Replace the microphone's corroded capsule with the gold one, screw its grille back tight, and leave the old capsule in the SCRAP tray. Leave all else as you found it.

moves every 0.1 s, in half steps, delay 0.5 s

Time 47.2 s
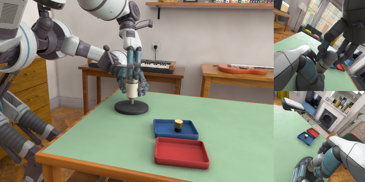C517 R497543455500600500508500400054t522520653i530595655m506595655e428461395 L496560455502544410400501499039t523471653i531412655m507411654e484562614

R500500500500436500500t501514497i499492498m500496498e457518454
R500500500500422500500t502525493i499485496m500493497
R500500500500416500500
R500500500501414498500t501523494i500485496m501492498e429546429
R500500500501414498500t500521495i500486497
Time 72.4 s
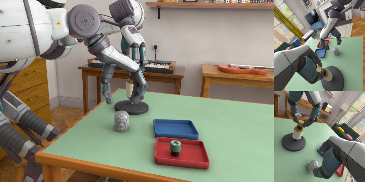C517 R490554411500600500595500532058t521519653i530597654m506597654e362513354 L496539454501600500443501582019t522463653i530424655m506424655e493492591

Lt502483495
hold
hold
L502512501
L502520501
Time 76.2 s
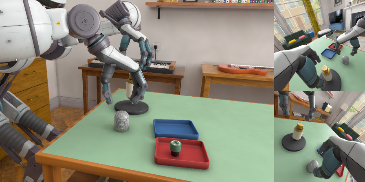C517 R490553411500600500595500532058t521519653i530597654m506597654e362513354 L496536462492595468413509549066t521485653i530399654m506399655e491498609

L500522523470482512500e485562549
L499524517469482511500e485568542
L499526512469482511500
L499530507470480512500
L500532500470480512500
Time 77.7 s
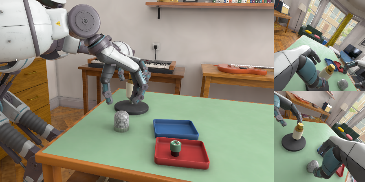C517 R490554411500600500595500532058t521519653i530597654m506597654e362514354 L496551468501545411400500499066t521485653i530399654m506399655e482550629

R500532500 L500516477
R498550499 L498524463e511516463
R498556499 L499526456e512518456
R498554499 L501526457e512520456
R500548500 L500524464e508520461
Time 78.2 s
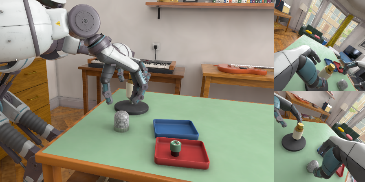C517 R490554411500600500595500532058t521519653i530597654m506597654e362513354 L496552468501544410400500499066t521485653i530399654m506399655e482552628

R499540502 L499520472
R499528502 L500512477
R500516500 L500508487
hold
L500500500
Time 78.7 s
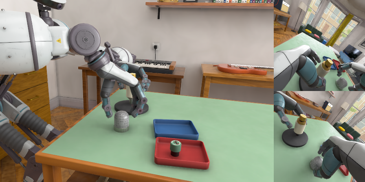C517 R490566410500600500595500532058t521519653i530597654m506597654e361516354 L496558458501544410400500499063t521484653i530401654m506401655e484557620

R499498502
hold
hold
hold
hold
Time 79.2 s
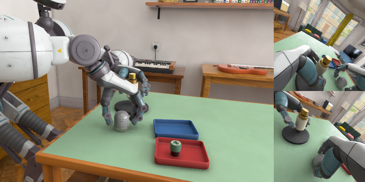C517 R490571411500600500595500532058t521519653i530597654m506597654e361517354 L496560455501544410400500499062t521484653i530401654m506401655e485560614

hold
Rt500505500i500497500m500497500 L499500502t500497500i500503500m500504500
Rt500506500i500493500m500493500 Lt500493500i500507500m500507500
Ri500490500m500490500 Lt500490500i500510500m500510500
Rt500504500i500496500m500495500 Lt500489500i500511500m500511500
Rt500503500i500496500m500495500 Lt500490500i500511500m500511500
Rt500499500i500498500 Lt500499500i500501500m500501500
Rt501511498i500492499m500495499 Lt501489497i500507498m500504498
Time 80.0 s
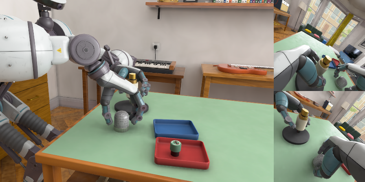C517 R490571411500600500595500532054t521521653i530596654m506596654e361517354 L496560455501544410400500499060t521482653i530402655m506402655e485560614

R498500499t502526494i500484496m500492497 Lt502474493i499516495m500508496
Rt503534490i500480494m500490496 Lt503464488i499524493m501513495
Rt502529492i499483495 Lt503465489
Rt502527494i499483496m500489497 Lt504464489i500525493m501515496
Rt502524494i499484496
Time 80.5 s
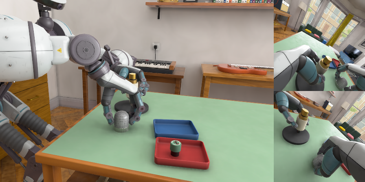C517 R490571411500600500595500532043t521524653i530587654m506587655e361517354 L496560455501544410400500499043t521475654i530412655m506411655e485560615

Rt501520496i499487497m501491498
Rt501513497i499492498m501494498
Rt500509499i499494499m501495499
Rt500508499i500495499m501496499
Rt500508499i500496499
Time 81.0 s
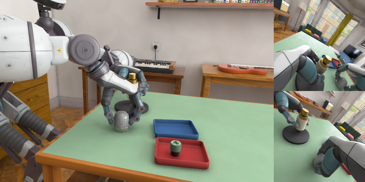C517 R490571411500600500595500532038t522528653i530585654m505587654e361517354 L496560455501544410400500499039t522472653i530413654m506411654e485560614

hold
R500490500500498500500m500496499
R497472500500496500500
R500446500500492500500
R500420500500486500500
R500400500500482500500t500510498i500495499
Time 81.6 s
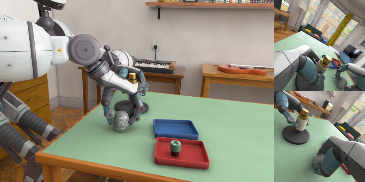C517 R490571411500600500595500532040t521526653i530586654m506587655e361517354 L496560455501544410400500499039t522472653i530413654m506411655e485560615

R500390500500480500500 L499502502
R503390510500478500500t500512498i499494499m500495499
R504394524499476502500t500514498i499493499e538464504 L500504500
R509412547499474502500t500515497i499492498m501494498 L500506500
R512438573500474503500t500514497 L500508500
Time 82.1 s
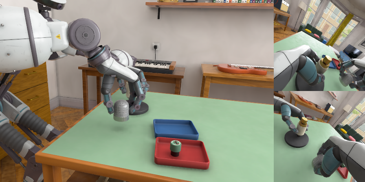C517 R490559410500600500592500539040t521526653i530586654m506587655e361515354 L496560455501544410400500499039t522472653i530413654m506411655e485560615

R517460589500474500500t500512498i500492498 L500510500
R518480598500474500500t500508499i500496500m500495499 L500512500
R518494600500476500500t500509499
R519498602502476501500t500511498i499495499e565464518 L500512500
R519498599502478501500i499494498e568470520
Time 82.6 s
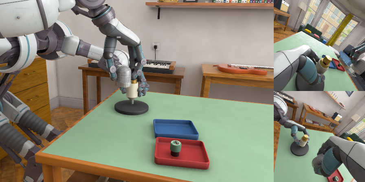C517 R490533417500600500582500557039t521527653i530586654m506587655e369507355 L496560455501543410400500499039t522472653i531413654m506411655e485560615

R517500595503478500500t500510498e566470523
R514506577501482498500t500509498i500495499e554482519
R508516545501490498500t500508498i500496499e531492512
R504520518502496501500t500511498i500495499m501495498e515502504
R500514503502498501500i500494499
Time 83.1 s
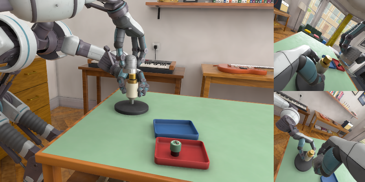C517 R494529442500600499567501574040t521526653i530586655m506587655e384495359 L496560455501543410400501499039t523472653i531413654m506411655e485560615

R502506501t500510499i500495499
R503502500501500498500t500511498 Lt501464488
hold
hold
hold
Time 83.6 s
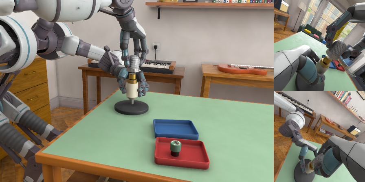C517 R496532456499600500559501581040t521526653i530585654m506587655e396491363 L496560455501543410400501499039t523472653i531413654m506412655e485560615

R500502500
R500504500
R497512500500498500500
R497524500500496500500
R498532499500492500500
R501532498500486500500
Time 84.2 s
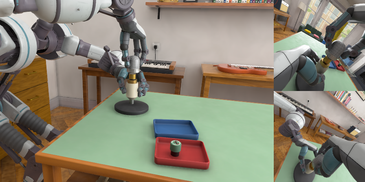C517 R497532456500600500559500581039t521526653i530585654m506587655e396491363 L496560455501543410400501499039t523472653i531413654m506411655e485560615

R501526498500478500500t501510499i499495499
R503518500500470500500
R501514498499466502500
R500512500499464502500t501512498i500494499
R500512500500464500500
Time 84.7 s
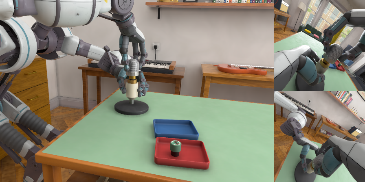C517 R496536456500600500556500583039t521526653i530585654m506587655e396493362 L496560455501543410400501499039t523472653i531413654m506411655e485560615

R503510500500466500500t500513497i500493498m500494498
R501510498500470500500t500513498i499494499
R503508500499476502500t500512498m500495499 L500512500
R503508500499486502500t499514498i499493499
hold
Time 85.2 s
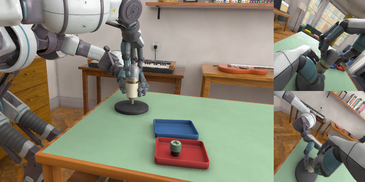C517 R496541456500600500533500594040t521526653i530586654m506587654e400495363 L496560455501543410400501499039t523472653i531413654m506411655e485560615

Rt496513498 Lt500464488m500515495
Ri500494499
R504508501502502501500t496511498i500495499e501510498
R506506499502516501500t495510498m501497499
R506502499500532500500i500496499
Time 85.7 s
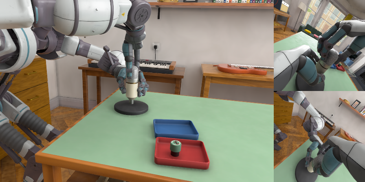C517 R496542456500600500511500599039t524526653i529585654m506586654e405496365 L496560455501543410400501499039t523472653i531413654m506412655e485561615

R506502499500554500500t496510498
R507502501500572500500t496510498
R507502501501580498500e450490486
R507502501501580498500t497512498i499495499m500496499
R507502501501578498500t497513498
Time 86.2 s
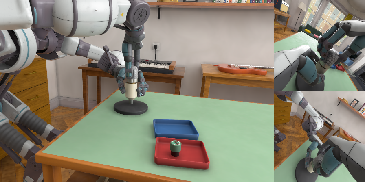C517 R495542456500600500517500599039t523526653i530585654m506586654e405497365 L496560455501543410400501499039t523472653i531413654m506412654e485561615

R507502501501578498500i499495499
R508502499500578497500e495474506
R508502499500578497500t498512498
R508502499500580500500
R508502499500582500500t498511498i500496499e537454527
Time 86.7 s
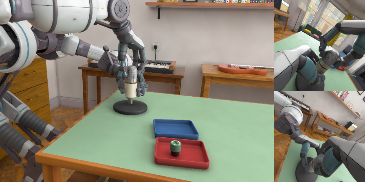C517 R495542457499600500571501570040t522525653i530585654m507586654e394494362 L495560455501543410400501499039t523473653i531414654m506413654e485561615

R507502498498582499500t499511498 Lt499463488m500513496
R506502499498580499500t499510498i500497499
R506502499498580499500e565440551
R506502499499580502500t500511498
R504502498499580502500t501512498i500495499
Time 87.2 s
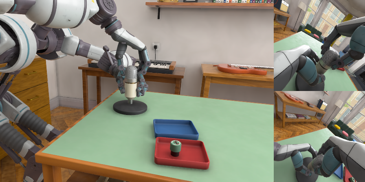C517 R496542457499600501600501509039t520525653i530585654m506586654e394485364 L495560455501543410400501499039t523473653i531414654m506413654e485561615

R503502500499580502500t501513498m500495499e572450567
R503502500499580502500i499494499m500494499
R503502500499582502500
R502502501498582503500t501511498e563470565
R500502500499580504500
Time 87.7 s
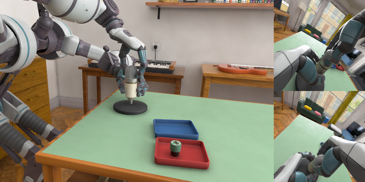C517 R497542457500600501581501442040t520526653i530585654m506587654e408472375 L495560455501543410400501499039t523473653i531415654m506413654e485561615

R500502500500580503500t501509498i500494498m500494498
R499502502502580501500t500508498e545492546
R498502503500574503500i500494499
R498502503502566504500t499509498i499492499m500493498
R499502504502544501500t499513497i499489498m500492498e519502518
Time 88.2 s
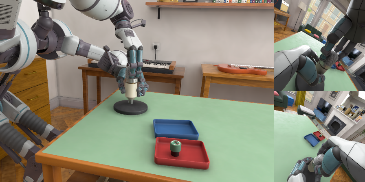C517 R497542456501600500523500403039t520528653i530586655m506588655e424462391 L496560455501543410400501499039t523473653i531414654m506413654e485560615

R499502504502520501500t498515497i499488497m500491498
Rt498514497
hold
Rt498512498i499490498m501493498
Rt499505499i500496499m500497499
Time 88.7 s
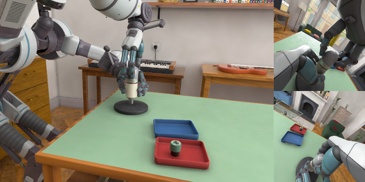C517 R497542455501600499460499408039t523528653i530587655m506588655e434459401 L496560455501543410400501499039t523473653i531414654m506413654e485560615

Rt500499500i500500501m499500500
R497500508i500501500m500501500
Rt499499500
R499500504503496500500t499499500i500499499m500501500 Lt498462488m500513496
Rt500498500i500500499m500502500
R502500504502482501500t500494500i499504499m500507499
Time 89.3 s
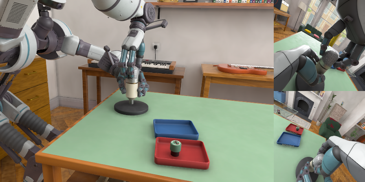C517 R497542455500600499456499410039t523528653i530587655m506588655e435460402 L496560454501543410400501499039t523473653i531414654m506413654e485560615

R503500502502462501500t499495500i499505499
R502500501500434500500i499505500m500504500e474504472
R500500500500410500500i500502500
R499500502500396500500e444518438
R499500502501392498500i500499500m500499500
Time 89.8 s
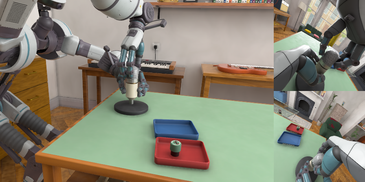C517 R497542455501600500458500409044t523526653i531591655m506590655e435460401 L496560454501543410400501499039t523473653i531414654m506413654e485560615

R499502502501392498500
R500502500501390498500e414552415
R500500500501390498500
R498502499501390498500e404578412
R498500499501396498500
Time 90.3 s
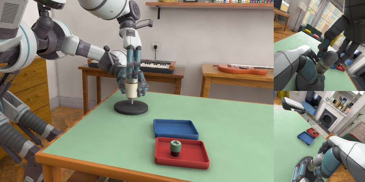C517 R497542456499600500517500401054t522521653i530596654m506596655e427461394 L496560455501543410400501499039t523473653i531414654m506413654e485560615

R497502498503402500500
R500500497504410498500
R500500497504416498500
R500502497503420500500
R501502498504422501500
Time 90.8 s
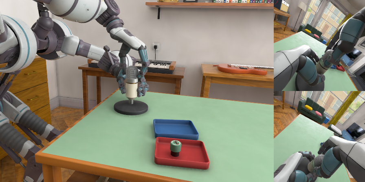C517 R497542457499600499590500457054t522521653i530595654m506595655e407473374 L496560455501543410400501499039t522473653i531414654m506413654e485560615

R502502497504424501500e500538490
R502502497502426501500
R501502496502424501500
R501502498502422501500
R502502497502420501500
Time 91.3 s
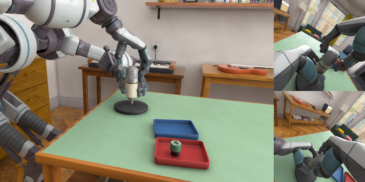C517 R496542456500600498594500534054t522521653i530595654m506595655e392487363 L496560455501543410400501499039t522473653i531414654m506413654e485560615

R504502498502426501500e555516515
R503500500502438504500
R501502498502460504500
hold
hold
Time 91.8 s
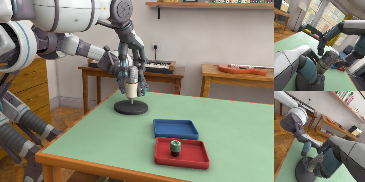C517 R495542456501600499552500585054t522521653i530595654m506595655e396493362 L496560455501543410400501499039t522473653i531414654m506413654e485560615

hold
hold
hold
R503502500
hold
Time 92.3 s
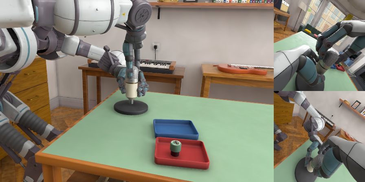C517 R496542456500600500510499600054t522521653i530595654m506595655e405495365 L496560455501543410400501499039t522473653i531414654m506413654e485561615

R503504500
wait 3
Rt499502501i500498501m500497500
Rt499504501i500494501m500495500 Lt497463488
R501500498500502500500t499504500i500496500m500495500
R501500498500506500500t500505500i500494500m500495500
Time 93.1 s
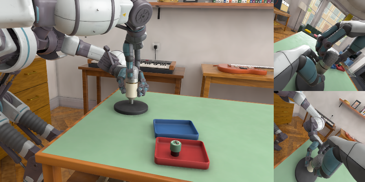C517 R496542456500600500510500599054t522521653i530595654m506595655e406495365 L496560455501543410400501499039t522473653i531414654m506413654e485561615

R501500498500524500500t500505500i500495500m500495500
R502502501500544500500t500503500i500498500m500499500
R502500501500564500500t501512498i500493498m500497499
R502502501500574500500t502522495i500487497m500495498e450488486
R502500501501578498500t502520495i500488497
R503500502501578498500t502520495i500486497m500493498
R502500504500576497500t502519496i499487497e476480499
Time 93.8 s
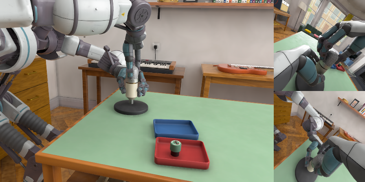C517 R496542456500600500517500599043t521525654i530589655m506588655e404495365 L496560455501543410400500499039t522473653i531414654m506413654e485561615

R503500505500576497500t502518496
R503500502500576497500i499489498m501495499
R505500504500578500500t502517497
R505500504500580500500t502516497i500490498e530450526
R505500504498586499500e550452534
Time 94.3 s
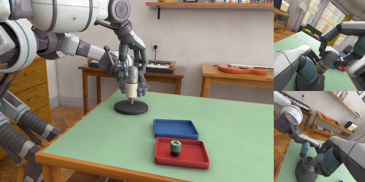C517 R496543456499600500572501570039t521528653i530588654m506587654e393491362 L496560455501543410400500499039t522473653i531414654m506413654e485560615

R505500504498592499500t503514497i500492498m500496499e567448545
R505500504499600502500t503513498i499493499
R505500504499606502500t504512498m500497499e593428576
R505500504497608500500
R505500504496608502500
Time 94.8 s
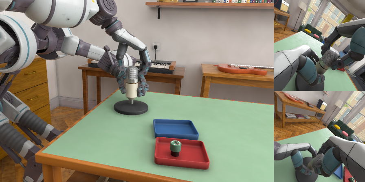C517 R496543456499600501600501509039t520527653i530587655m506587654e394482365 L496560455501543410400500499039t522473653i531414654m506413654e485560615

R506500502498610503500t504511498i500493498e592448593
R506500502498610503500
R504502501498610503500e574480574
R503500502498604503500t503512498i500491498m501495499
R503500502499586502500t503514498i500489498m501494499
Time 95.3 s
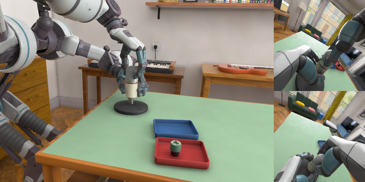C517 R497543456501600502571501429040t520527653i529588655m505588654e413468380 L496560454501543410400500499039t522473653i531414654m506413654e485561615

R503500502499562502500t502516497i500488497m501493498e530504526
R503500502500534503500t502514497
Rt502513497i499489498m500493498
R503500502
Rt502512497
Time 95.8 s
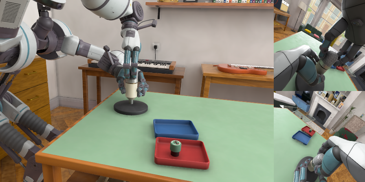C517 R497543455501600500484501401040t521528653i530588655m505588654e431459399 L496560454501543410400500499039t522473653i531414654m506413654e485560615

Rt501508499i500493499m500496499
Rt500502500i500498500m500499500
R503500502500498500500t499500500i501500500m500501500
Rt500499500i500501500
Rm500501500
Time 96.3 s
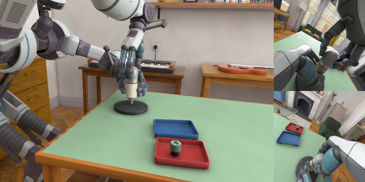C517 R497543455500600500456500410039t522529653i530589655m506588655e435460402 L496560454501543410400500499039t522473653i531414654m506413654e485560615

R503502500502498501500t500499500i500501500m501501500
R503502500500492500500t500496500i500503500m501504500
R503502500500472500500t500494500i500506499m501506499
R502500501500448500500i500505499e480502480
R500500500500422500500i500502500m500502500
R500500500500402500500i500499500e451512446
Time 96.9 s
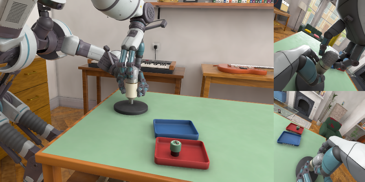C517 R497543456500600500457500410043t522527653i530591655m505590655e435460402 L496560455501543410400500499039t522473653i531414654m506413654e485561615

R499500502500392500500
R499500502501392498500e426534422
R499500502501392498500
R500500500501390498500
R498500499501390498500e403572409
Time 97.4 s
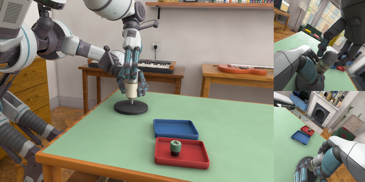C517 R497543456500600500498500400054t522522653i530596654m506596654e431460398 L496560455501543410400500499039t522473653i531414654m506413654e485561615

R498502499502394497500
R498502496504400498500
R500502497503406500500
R500500497503412500500
R501502498503418500500
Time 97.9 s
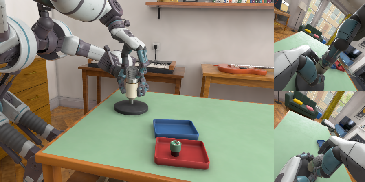C517 R497542456499600499581500441054t522521653i530595654m506596655e413468380 L496560455501543410400500499039t522473653i531414654m506413654e485561615

R501500498504422501500
R500502497504424501500
R500502497503426500500
R501502496503426500500e515528497
R502502497502422501500
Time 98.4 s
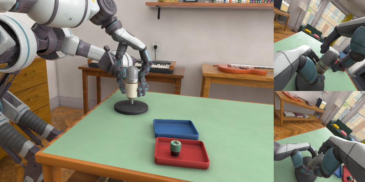C517 R496542456500600498598501521054t522521653i530595654m506596655e395484365 L496560455501543410400500499039t522473653i531414654m506413654e485561615

R502502497502420504500e545522507
R503502500500424503500
R501502498502432501500
R500500500502448501500
R501500498502472504500
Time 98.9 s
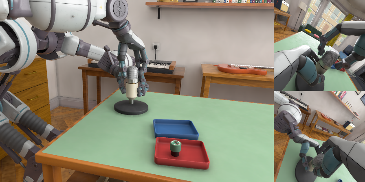C517 R496542456501600499563500577054t522521653i530595654m506596655e393491362 L496560455501543410400500499039t522473653i531414654m506412654e485561615

hold
hold
hold
Rt499503500i500498500m500496500
Rt499505500i500496500m500495500
